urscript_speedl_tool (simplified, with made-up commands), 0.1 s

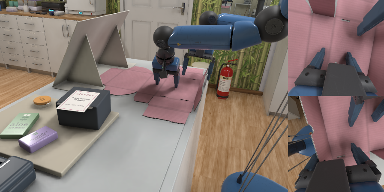R 229 341 910, -15 96 -23, -93 -6 35, 94. L 104 362 868, 14 90 40, 94 0 -34, 69. Base. Camera 381, 1 44 90, 100 -3 0

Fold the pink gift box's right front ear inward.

right: speedl(in_tool([-0.008, -0.003, 0.000, 0.00, 0.00, 0.00]), a=5)
right: rq_move(0)
left: speedl(in_tool([0.000, 0.000, 0.000, 0.00, 0.00, 0.00]), a=5)
left: rq_move(65)
set_base([0.000, 0.000, 0.00])
